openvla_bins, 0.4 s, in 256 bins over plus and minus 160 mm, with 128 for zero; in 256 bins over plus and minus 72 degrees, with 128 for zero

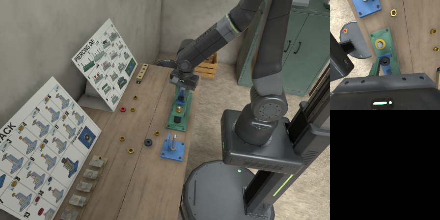R 72 -56 988, -6 71 70, -91 -33 26, 28. Base. Camera 775, 6 -71 -70

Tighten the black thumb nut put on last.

128 128 129 124 166 165 99 128 128 128
